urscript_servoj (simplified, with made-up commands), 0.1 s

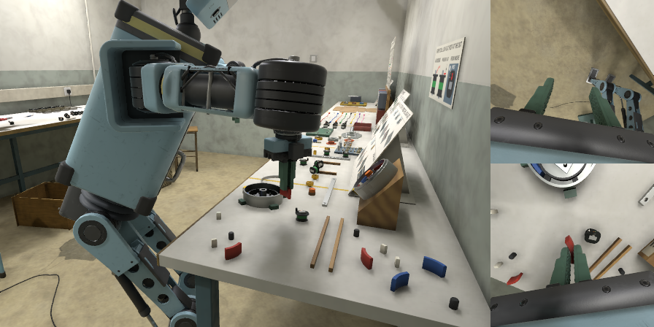R joints 116 52 -98 135 85 -84 -29, 358 -197 102, 0 0 -100, 93 37 0, 8. L joints 110 110 -79 136 -84 93 -146, 265 463 170, -1 0 -100, 12 -99 0, 58. Torso joints 414. Base. Camera 189 -965 385, 8 96 -28, 100 -8 0
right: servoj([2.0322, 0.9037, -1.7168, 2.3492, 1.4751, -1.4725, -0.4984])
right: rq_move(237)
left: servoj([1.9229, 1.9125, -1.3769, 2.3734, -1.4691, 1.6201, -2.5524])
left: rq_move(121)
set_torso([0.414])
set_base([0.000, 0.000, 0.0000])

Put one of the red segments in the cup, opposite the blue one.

right: servoj([2.0241, 0.7081, -1.7047, 2.2851, 1.4860, -1.4710, -0.4369])
right: rq_move(255)
left: servoj([1.9222, 1.9132, -1.3790, 2.3729, -1.4700, 1.6177, -2.5536])
set_base([0.000, 0.000, -0.0001])
